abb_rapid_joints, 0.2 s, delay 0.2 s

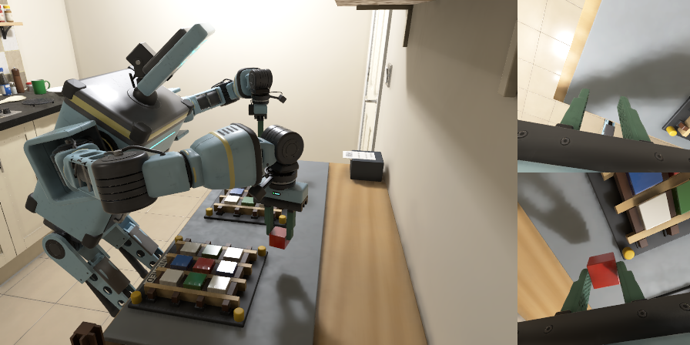R joints 136 42 -97 84 -80 94 -37, 584 -271 958, 0 0 -100, -98 20 0, 38. L joints 128 71 -74 121 104 -108 -114, 407 342 993, 0 0 -100, 22 -98 0, 43. Torso joints 344. Base. Camera 691 -970 1406, -20 90 -39, 98 22 0
T_ROB_R: MoveAbsJ [136.3,41.7,-97.3,83.7,-79.6,93.8,-36.6], vmax, fine, tool0;
T_ROB_R: g_MoveTo 37.6;
T_ROB_L: MoveAbsJ [128.4,70.7,-74.1,121.3,104.2,-107.8,-114.3], vmax, fine, tool0;
T_ROB_L: g_MoveTo 42.6;
Set_torso [343.7];
Set_base [0.0,0.0,0.0];

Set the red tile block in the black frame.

T_ROB_R: MoveAbsJ [137.2,34.8,-96.3,94.3,-77.1,91.8,-23.5], vmax, fine, tool0;
T_ROB_R: g_MoveTo 0.2;
Set_base [-0.1,0.0,0.0];
